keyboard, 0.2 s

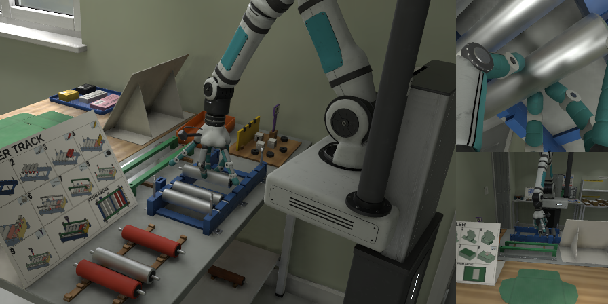R -10 667 1286, -6 99 -12, 43 14 89, 32, tips 0 -25 146, 108 -35 134, 11 20 145, -10 20 145, -104 -34 137. Base. Camera 756, 3 42 91, 100 -7 0

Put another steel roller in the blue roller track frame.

> f5 e1 x15
